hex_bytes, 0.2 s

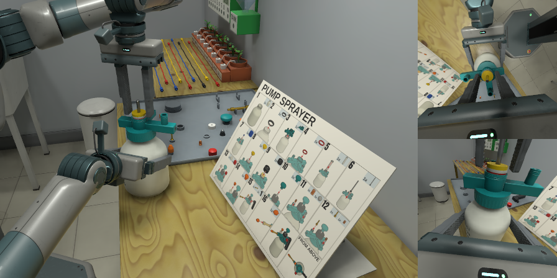R -168 500 755, 27 42 87, 95 0 -30, 117. L -168 367 752, 0 100 0, -96 0 26, 45. Base. Camera 593, 0 51 86, 100 0 0

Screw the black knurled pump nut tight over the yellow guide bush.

8008008008008008002917E97F66DB7FC8007C8A5F800800800
